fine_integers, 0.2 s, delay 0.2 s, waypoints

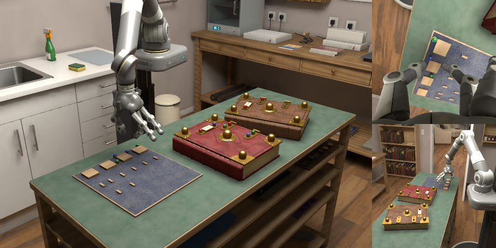R 304 -525 962, 0 1 -100, 99 14 0, 35, tips 0 -30 175, 30 124 157, 0 28 178, -30 125 156. Base. Camera 1200 -1557 1616, -48 77 -42, 85 53 0
30372,-52546,96164,-20557,-23624,-92,3526,0,-3026,17541,3034,12438,15709,0,2829,17803,-3034,12477,15650,0,0,0

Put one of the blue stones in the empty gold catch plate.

29398,-53960,92393,-20252,-23971,-37,3421,0,-3000,17552,3034,12407,15751,0,2735,17802,-3034,12432,15680,-2,-1,-1
